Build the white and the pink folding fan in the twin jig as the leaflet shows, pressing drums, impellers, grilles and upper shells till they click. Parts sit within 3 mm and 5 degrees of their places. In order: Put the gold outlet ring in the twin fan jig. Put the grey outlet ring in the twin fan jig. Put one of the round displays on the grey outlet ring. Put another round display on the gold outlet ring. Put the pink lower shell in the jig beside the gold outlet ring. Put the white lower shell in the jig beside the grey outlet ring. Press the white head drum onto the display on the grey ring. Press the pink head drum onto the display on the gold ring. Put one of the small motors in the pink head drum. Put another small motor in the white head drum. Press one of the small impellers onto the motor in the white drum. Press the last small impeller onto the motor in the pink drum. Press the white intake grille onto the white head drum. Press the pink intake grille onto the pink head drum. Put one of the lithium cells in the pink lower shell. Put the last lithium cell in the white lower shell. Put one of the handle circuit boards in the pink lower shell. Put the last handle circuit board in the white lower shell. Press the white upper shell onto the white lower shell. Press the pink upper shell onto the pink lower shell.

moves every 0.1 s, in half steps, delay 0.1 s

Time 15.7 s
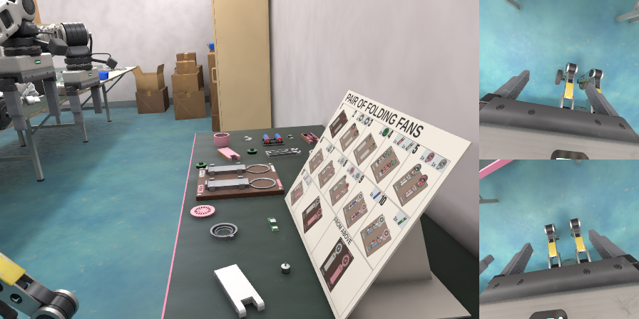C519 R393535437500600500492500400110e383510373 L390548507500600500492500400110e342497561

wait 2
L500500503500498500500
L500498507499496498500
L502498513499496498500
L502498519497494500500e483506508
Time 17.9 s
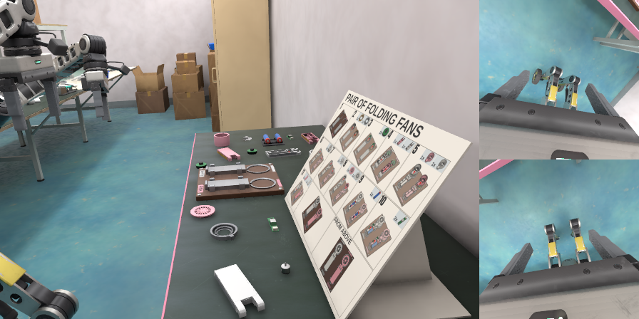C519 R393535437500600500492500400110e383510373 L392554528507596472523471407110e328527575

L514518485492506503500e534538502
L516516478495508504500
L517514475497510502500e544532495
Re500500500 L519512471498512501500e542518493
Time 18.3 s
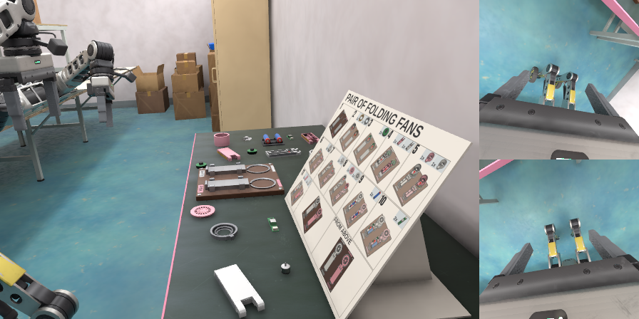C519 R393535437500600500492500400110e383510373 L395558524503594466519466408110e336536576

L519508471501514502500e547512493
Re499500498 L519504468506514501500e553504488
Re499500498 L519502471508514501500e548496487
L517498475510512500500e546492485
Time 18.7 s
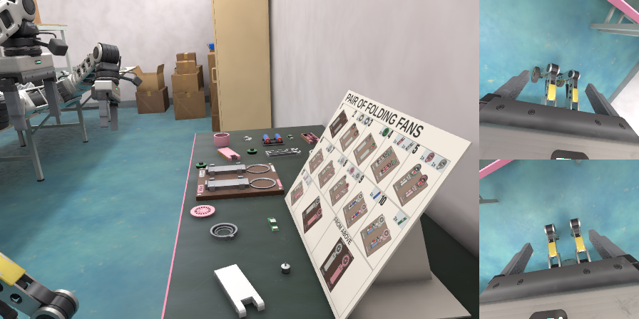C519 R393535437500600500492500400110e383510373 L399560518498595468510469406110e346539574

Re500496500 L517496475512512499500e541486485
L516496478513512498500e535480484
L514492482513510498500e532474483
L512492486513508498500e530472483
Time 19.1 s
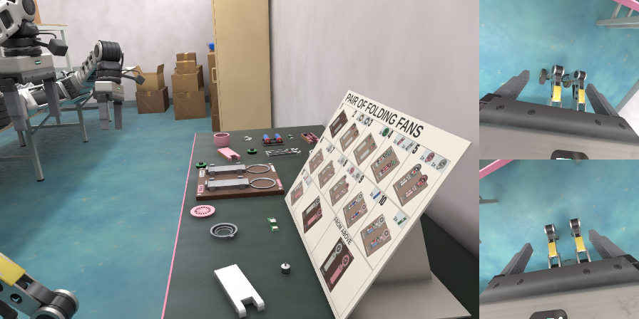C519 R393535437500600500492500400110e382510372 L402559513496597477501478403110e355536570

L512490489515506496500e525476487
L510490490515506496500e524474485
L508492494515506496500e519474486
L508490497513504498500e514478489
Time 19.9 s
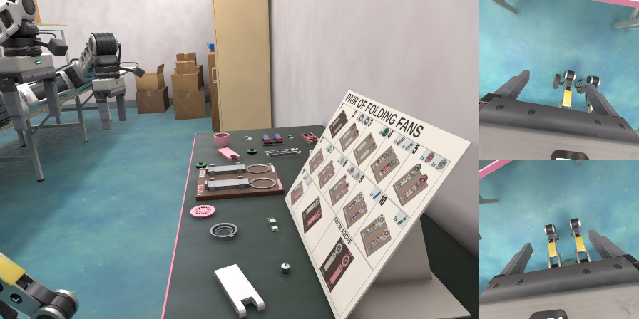C519 R393535437500600500492500400110e382510372 L406555510500600498493497400110e364525564

L503496500504500499500
hold
hold
hold
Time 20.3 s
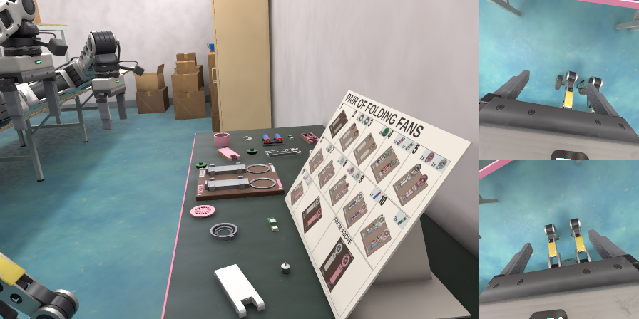C519 R393535437500600500492500400110e382510372 L407554510500600500493500400110e365524563

B500500503
B502500512
B504500525
B505500538
L498502501 B507500549
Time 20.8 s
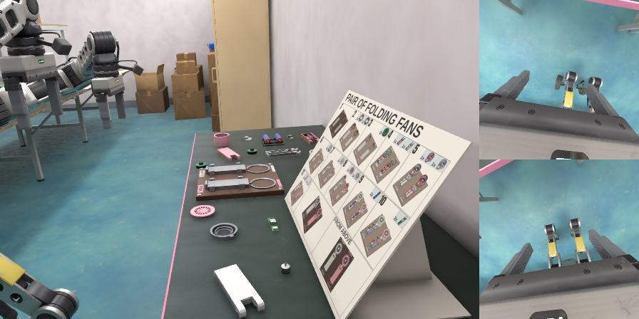C519 R394535440500600500495500400110e386510375 L405554514500600500497500400110e361524565

R500500503 B508501558
L500500503 B509501566
B510501571
B511500573
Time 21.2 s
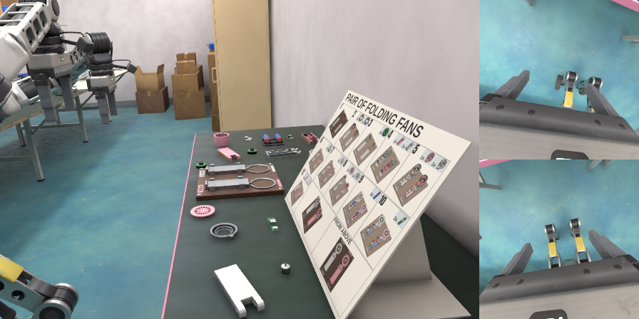C519 R398535456500600500513500401110e401510390 L395554530500600500514500401110e343524573

B510500573
B510501571
B509501567
B508501560
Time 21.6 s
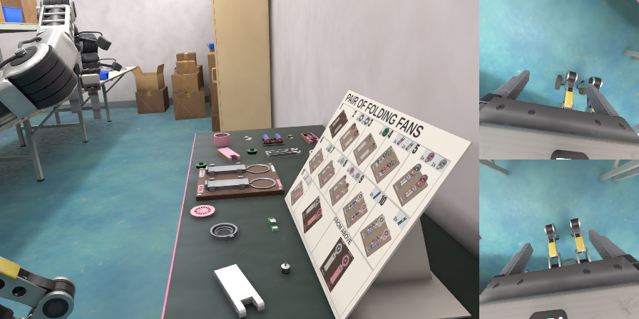C519 R398535476500600500535500406110e416509412 L379554547500600500536500407110e319524578

B507500550
B506500539
R502500499 L502500499 B504500528
L502500499 B502500515
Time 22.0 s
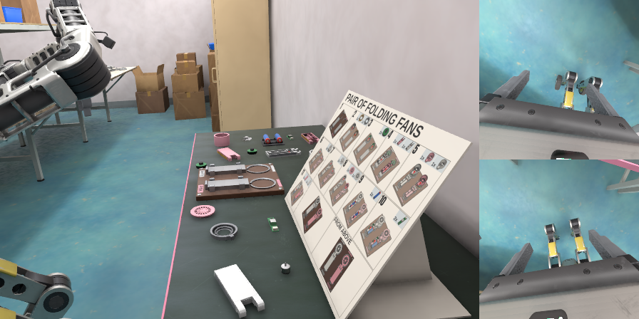C519 R396535490500600500549500413110e423509430 L366554557500600500550500414110e301524578

R500500497 L503500498 B503500504
B509500499
B519500499
B529500501
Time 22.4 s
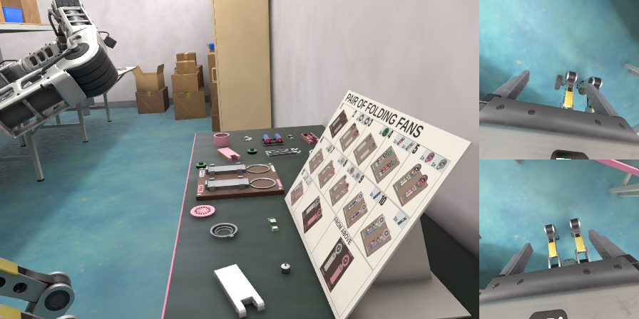C519 R396535492500600500551500414110e426510433 L365554559500600500552500415110e300524578

B538500501
B546500500
B553500500
B559500501
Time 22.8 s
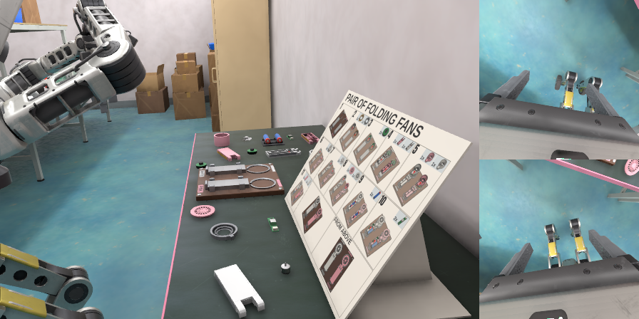C519 R410535500500600500551500414110e439510441 L379554567500600500553500415110e314524586

B563500501
B566500501
B567500500
B566500500
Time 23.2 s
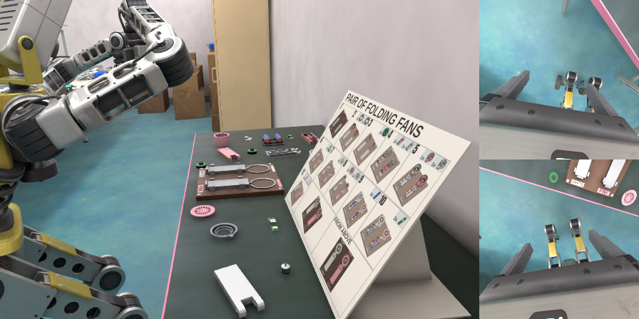C519 R434535515500600500552500414110e463510456 L402554581500600500553500415110e337524600

B564500500
B561500501
B556500501
B550500500
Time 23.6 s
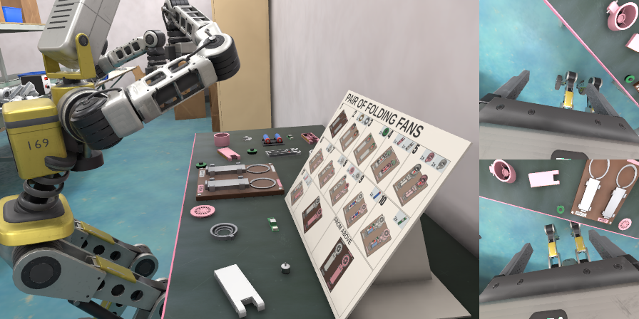C519 R458535530500600500552500414110e487510471 L427554596500600500553500415110e361524615

B543500500
B535500500
B525500500
B515500500
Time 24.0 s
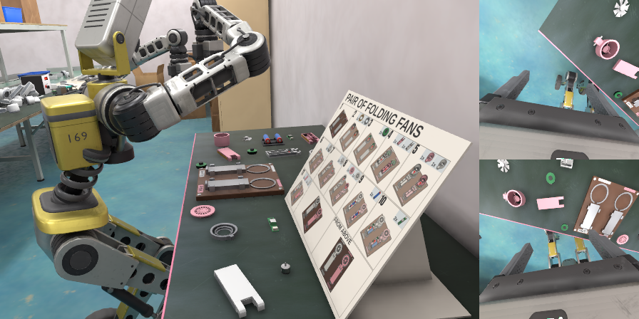C519 R475535540500600500552500414110e504510481 L443554607500600500553500415110e378524625

B506500500
B501500494
B501500483
L500500500 B502500471
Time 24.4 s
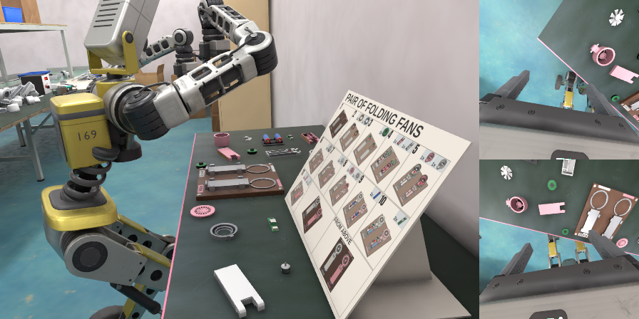C519 R479535542500600500551500414110e508510482 L447554608500600500552500415110e382524627

B503500460
L502500499 B503500450
R502500499 B504500441
B505500434
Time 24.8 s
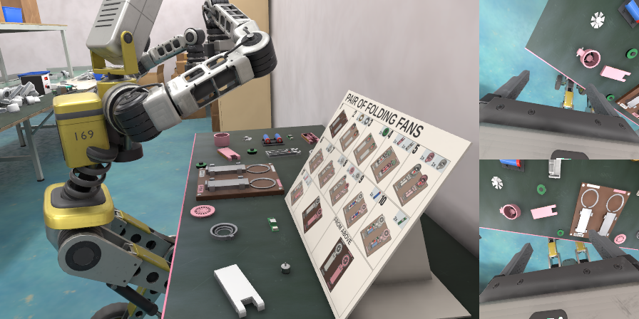C519 R484535533500600500541500409110e506510471 L460554603500600500542500409110e398524630

B505500429
R499500498 B505500426
B504499424
B504499425
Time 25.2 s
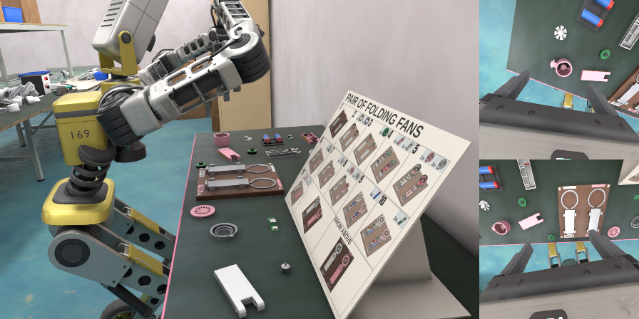C519 R491535516500600500520500402110e499510450 L483554589500600500522500402110e428524629

B504500427
B504500432
B504500438
B504500446
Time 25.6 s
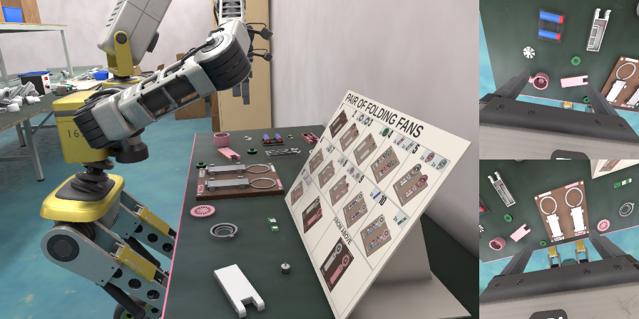C519 R494535497500600500498500400110e487510431 L503554570500600500499500400110e458524621

B503500455
R501500502 B502500466
B501500477
L500500503 B501500489
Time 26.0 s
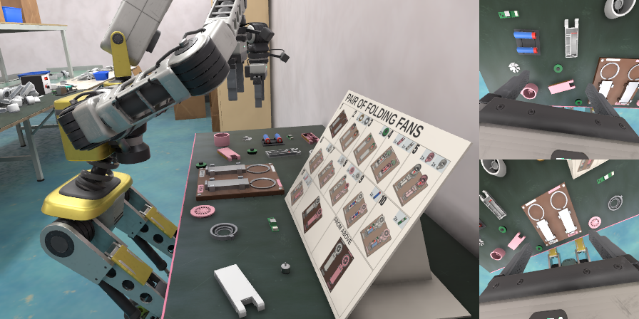C519 R494535484500600500484500401110e477510421 L513554556500600500485500401110e476524613

R500500503
hold
hold
hold
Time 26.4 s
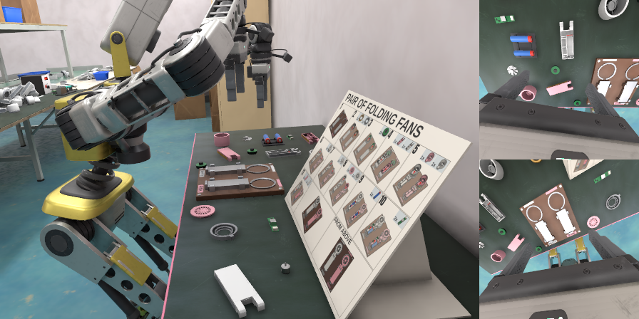C519 R493535483500600500482500402110e476510420 L514554554500600500483500401110e478524611

R500508493500500500466 L506500491500506500466
R496516485500502500500e491500477 L511500477500514500500
R496532471500504500500e477492459 L521500457500526500500
R492544456500506500500e467488445 L529500439500538500500
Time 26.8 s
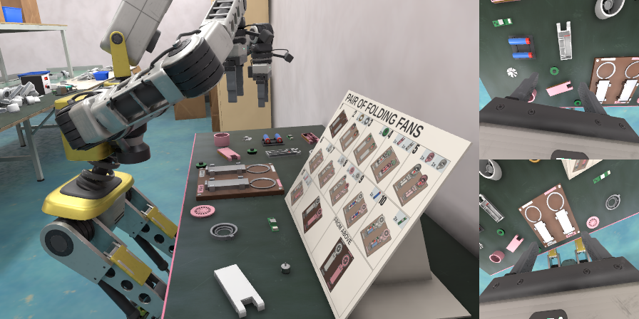C519 R493537482500600500481500402076e475510418 L515554552500600500478500402076e479524610

R490558440500508500500e458494429 L539504419500548500500
R488568430500510500500e458516424 L545510407500556500500
R486574421500512500500e459538421 L547524403500560500500
R485576416501512502500e454548422 L548538404499560498500
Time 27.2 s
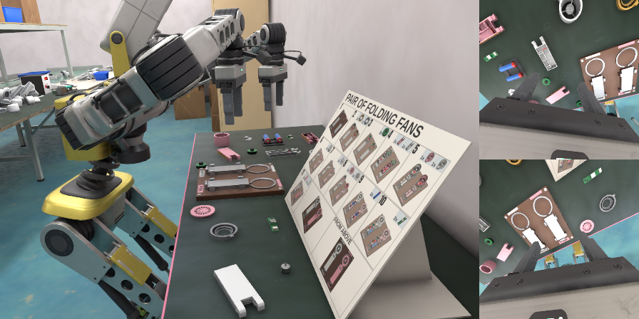C519 R491549469501600500475500403076e467510403 L523555535499600500446500416076e491521596

R485574416501512502500 L548554404499560498500
R485574416500512500500 L549566401499560498500
R485576416500512500500 L549574401499560498500
R484576415498512501500 L547576403499560498500
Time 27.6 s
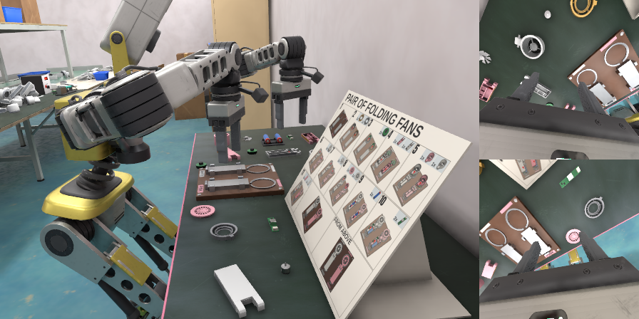C519 R488566451500600500466501406076e456521387 L534566514499600500414499449076e502525577

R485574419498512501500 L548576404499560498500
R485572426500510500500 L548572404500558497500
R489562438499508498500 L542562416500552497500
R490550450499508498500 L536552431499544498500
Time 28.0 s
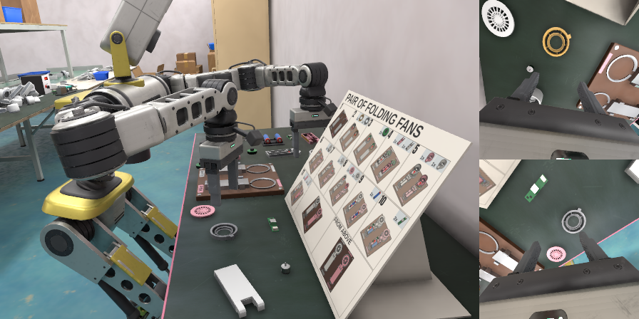C519 R484582433500600501458500409076e440532376 L544582492499600500400499492076e507533553

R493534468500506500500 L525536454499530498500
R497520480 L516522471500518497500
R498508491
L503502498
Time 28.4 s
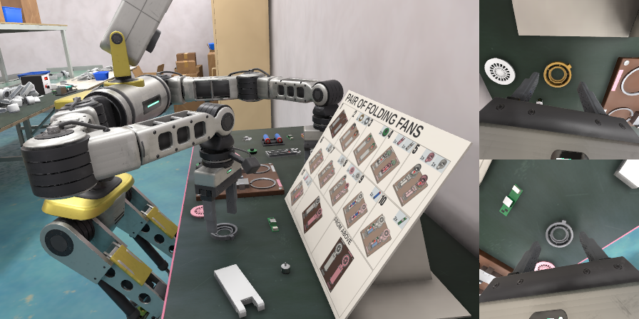C519 R483591425500600500455500411076e433536373 L549591481500600500401500517076e505537537

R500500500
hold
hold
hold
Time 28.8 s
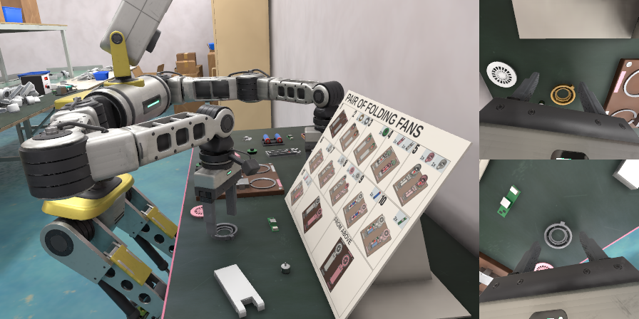C519 R483591425500600500455500411076e432536373 L550591480500600500402500517076e505537537

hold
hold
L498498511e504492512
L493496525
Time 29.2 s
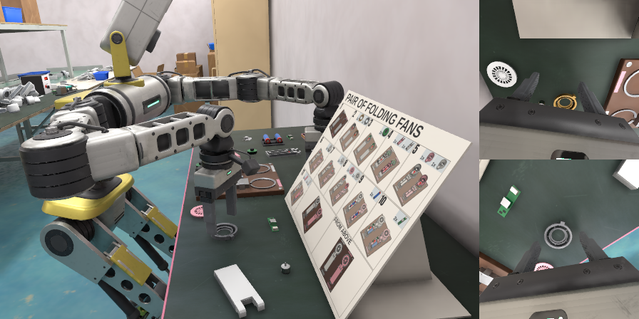C519 R483591425500600500455500411076e432536373 L550591480500600500402500517076e505537537

L488496544498498501500
L485500556
L488502551500498500500
L491502534501498502500
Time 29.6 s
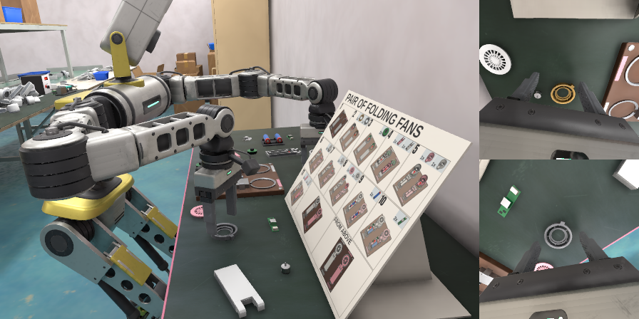C519 R483591425500600500455500411076e432536373 L548590489500600500401500516076e507537549

L495500516
hold
L500500500500500500500
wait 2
L498500504500508500500
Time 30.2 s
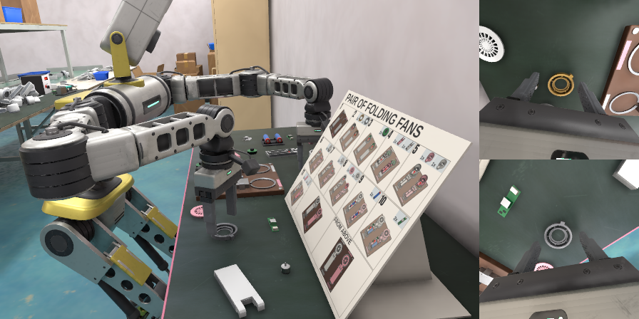C519 R483591425500600500455500411076e432536373 L546591494500600500401500516076e507537554

L497500510500518500500
L496500518500532500500
L494500522500542500500e499494523
L494500519500536500500
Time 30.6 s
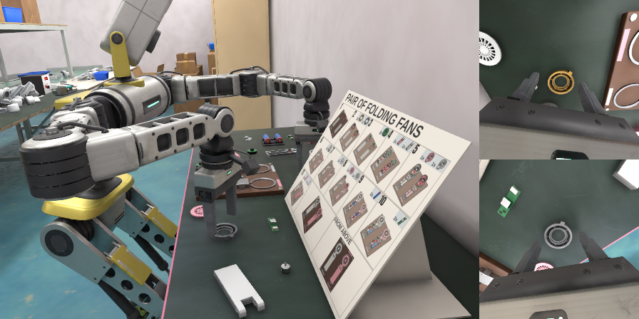C519 R483591425500600500455500411076e432536373 L546591496500600500404500529076e507537557

L497500512500524500500
L499500506
hold
L500500500500500500500
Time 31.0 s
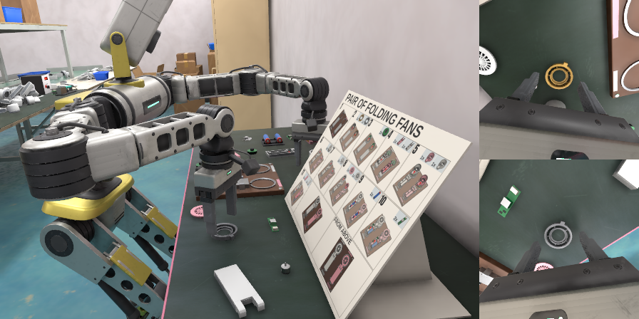C519 R483591425500600500455500411076e432536373 L545591499500600500412500547076e507536560

hold
L500502500
L500510500
L500520500
L500520500
L500514500
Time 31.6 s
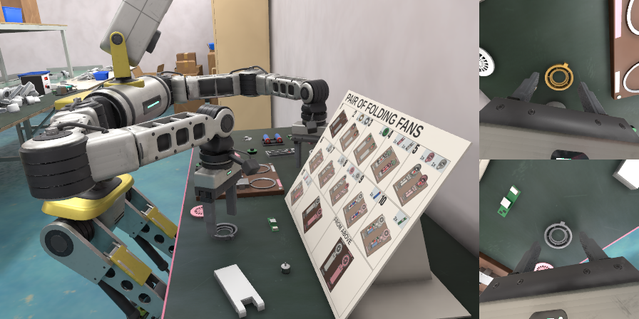C519 R483591425500600500455500411076e432536373 L545593499500600500412500547076e507537560

L500510500
L500508500
hold
hold
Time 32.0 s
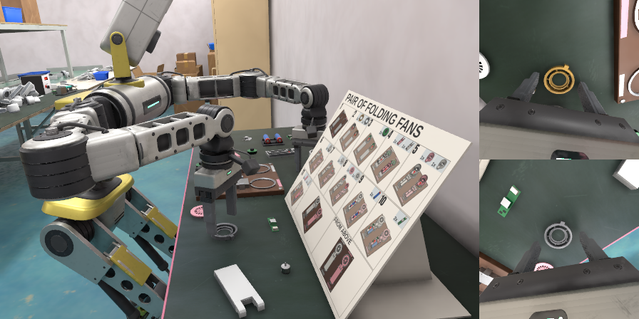C519 R483591425500600500455500411076e432536373 L545595499500600500412500547076e507539560

hold
L500500500500500500474
hold
hold
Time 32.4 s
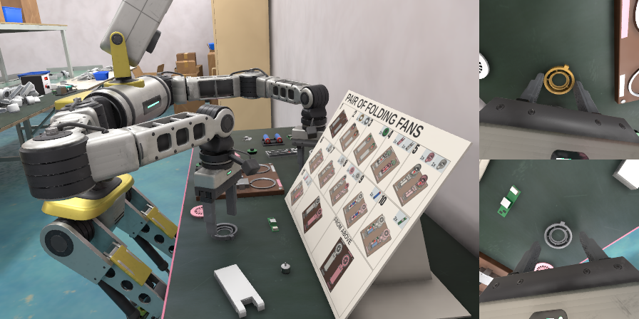C519 R483591425500600500455500411076e432536373 L545595499500600500412500547056e507539560

hold
L500494500
L497482500
L488464494500508500500
L472446486500518500500
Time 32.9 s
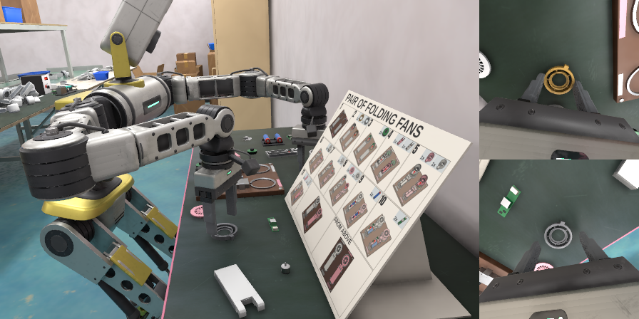C519 R483591425500600500455500411076e432536373 L545594499500600500412500547056e507538560

L451444474500532500500
L427462462500548500500e499478496
L411480454500560500500e500484487
L400494450501564502500e500490480
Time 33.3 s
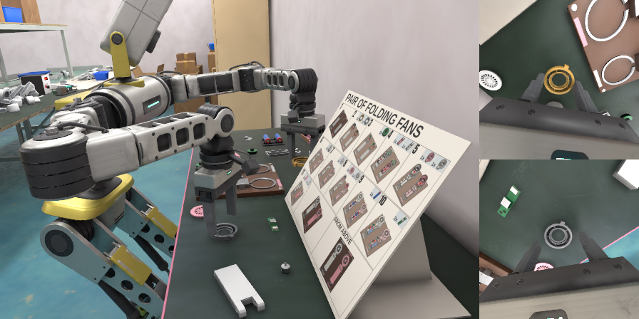C519 R483591425500600500455500411076e432536373 L534583493500600500426501567056e507533560

L404506452501562502500
L415518456500556500500
L434524464498544501500
L458524477500528503500
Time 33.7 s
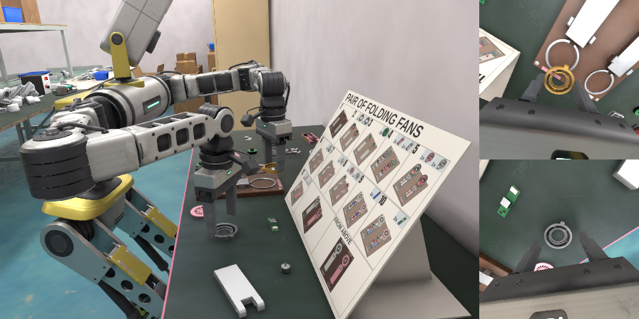C519 R483591425500600500455500411076e432536373 L514584483501600500464500593056e507533555

L476516488501516502500
L492506496500506500500
hold
L500500500
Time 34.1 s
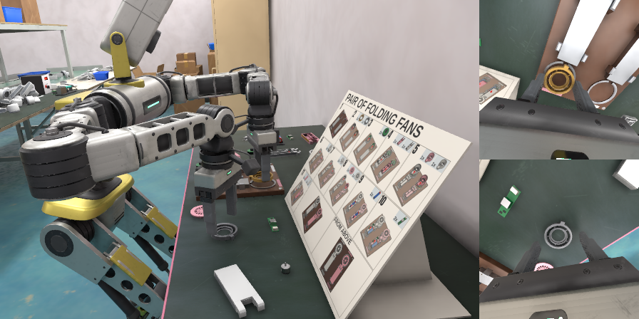C519 R483591425500600500455500411076e432536373 L507588480500600500478500598056e507535552

hold
R501506502 L500504500
R502514503 L501512502
R501518502 L500518503
R501516502 L498516501
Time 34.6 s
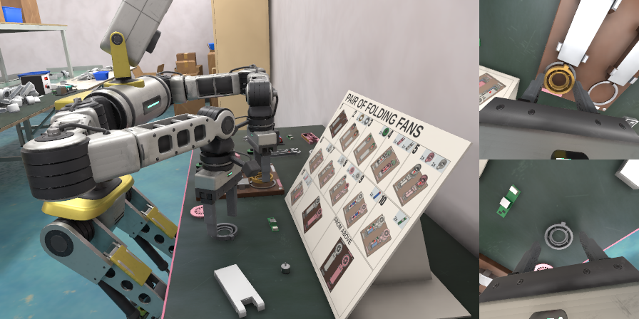C519 R483592425500600500455500411076e433537373 L508589480500600500478500597056e507535552

R500512500 L500512500
R500508500 L500510500
R500504500 L500506500
R500502500
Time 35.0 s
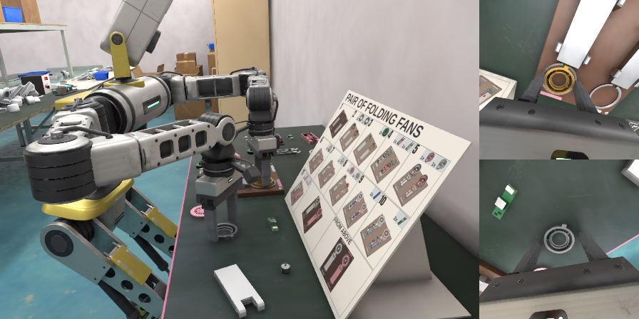C519 R483595425500600500455500411076e433538373 L508591480500600500478500597056e507537552

hold
hold
L500500500
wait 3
R500500500500500500474 L500500500500500500515
L500500500500500500511
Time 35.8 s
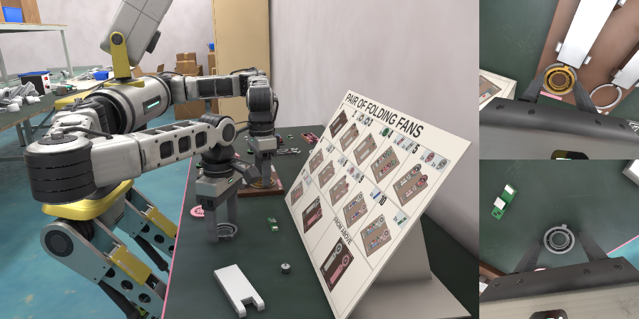C519 R483595425500600500455500411076e433538373 L508592480500600500478500597056e507537552

hold
hold
hold
R501488502500502500500 L500492503500498500500
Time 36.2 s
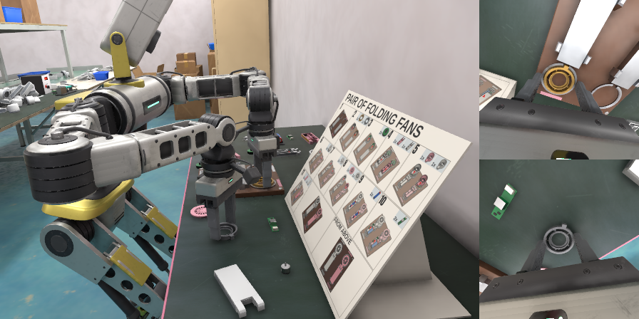C519 R483595425500600500455500411057e433538373 L508592480500600500478500597067e507537552

R502472506500504500500 L498484507500496500500
R507454522500516500500 L498472524500488500500
R512442543500530500500 L498462544500478500467
R519452566498548501500 L498470568500464500500
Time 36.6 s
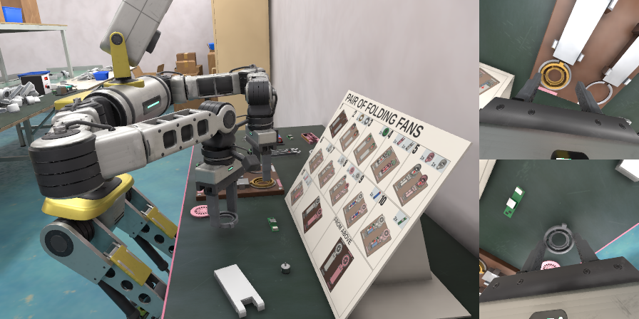C519 R484588429500600500447500415057e435536374 L507587484500600500471500596066e507535555

R523472585498562501500 L496486588500454500500
R526490595500568500500e588476552 L496496602500448500500
R527496597502572499500 L495500608500444500500e470498604
R527500597502572499500 L494500609501444502500e460494607
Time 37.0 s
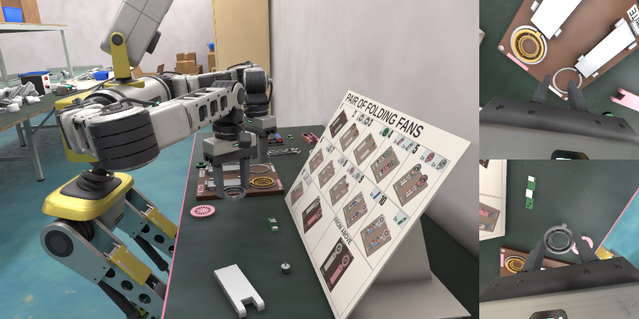C519 R489583447500600499414500449057e453531383 L507584504501600500439501579034e504534573

R527500597500572500500 L494500609501444502500
R527502597500574500500 L495500611501442502500
R528500599502574499500 L495500611501442502500
R527500597502572499500 L494502609500444500500
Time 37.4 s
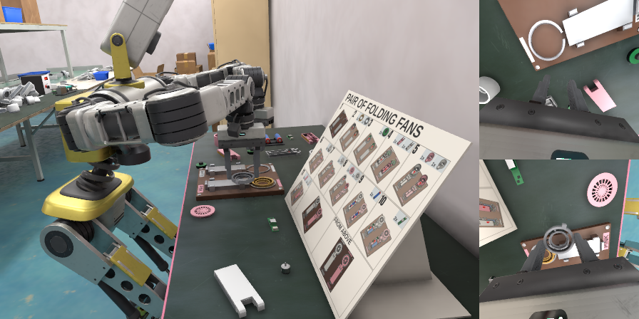C519 R496583469499600499400499502057e470527399 L505584528500600500411500546034e494534596

R526500598502572499500 L493502608500446500500
R526500598500572500500 L494510596501450502500
R527502597500572500500 L496520582501458502500e430506550
R527510590500566497500 L498522561503470500500
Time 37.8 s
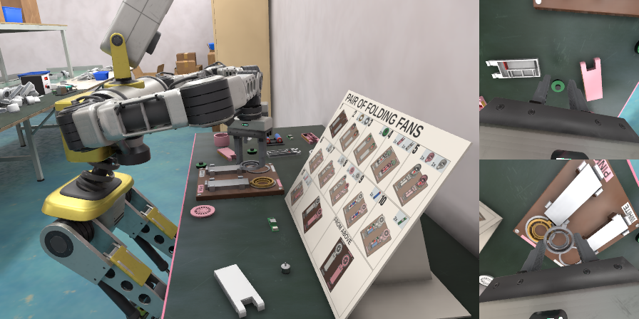C519 R501583491499600499416499554057e481525419 L504586550500600499400500507034e476537615

R522518581500560497500 L499518538502480499500
R517524560502546499500 L500512517500490500500
R512522536502528499500
R508514517502514499500
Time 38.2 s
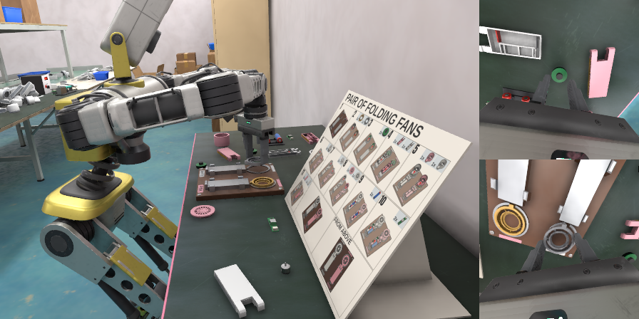C519 R506587506500600500443500582057e485526436 L504589558500600500400500494034e467538620

hold
hold
R499510498 L499510498
R500518500500498500500 L498520497
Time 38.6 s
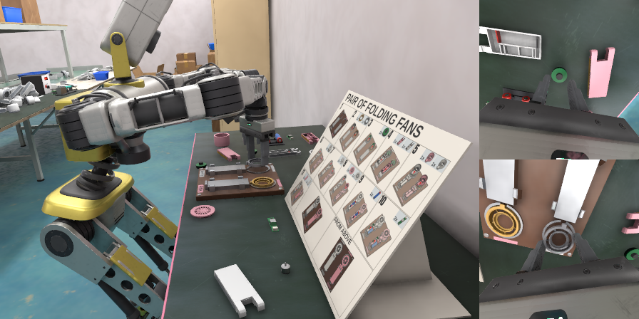C519 R506588508500600500446500584057e486527439 L504589558500600500400500494034e467538620

R500518500 L499522498
R498512501 L500516500
R498510501 L500512500
R500508500 L500508500
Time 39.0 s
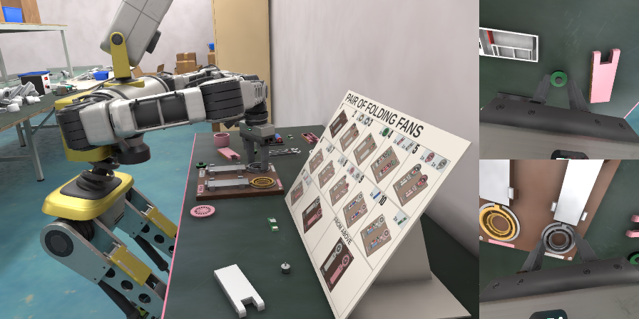C519 R506591508500600500446500584057e486529439 L504593557500600500400500495034e467539620

R500506500
hold
hold
R500500500
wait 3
R500500500500500500514 L502500499500500500474
